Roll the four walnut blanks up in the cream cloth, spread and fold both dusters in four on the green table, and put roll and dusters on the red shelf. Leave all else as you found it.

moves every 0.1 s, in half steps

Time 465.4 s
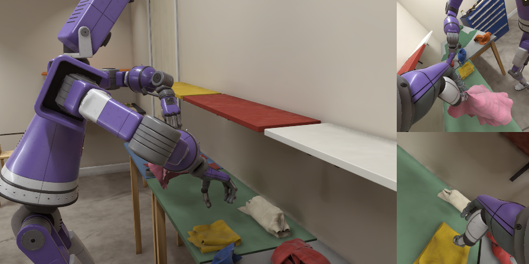C512 R512623544509599504589490544050t516514624i521579625m504580625r488580622e473551461 L470582618507600502468500595000t515459622i521445625m504445624r487449621e400534680

hold
hold
L498510500
L494522499500500502500
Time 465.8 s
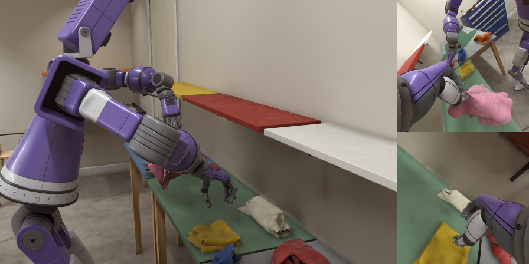C512 R512623544509599504589490544050t516514624i521579625m504580625r488580622e473551461 L470583617506600502468500595000t515459622i521445625m504445624r487449621e400534680

L492534500
L490542500500500502500
L490548500500500502500
L490550498
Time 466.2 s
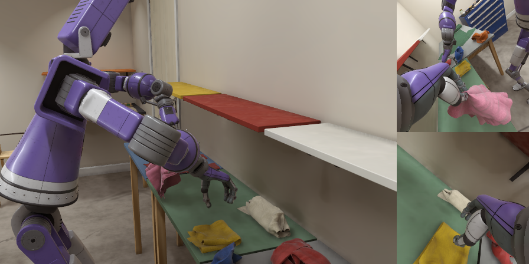C512 R512623544509599504589490544050t516514624i521579625m504580625r488580622e473551461 L468592617505600502468500595000t515459622i521445625m504445624r487449621e399537680

L492550500
L492548500
L492550500
L494550499500500498500e498510500
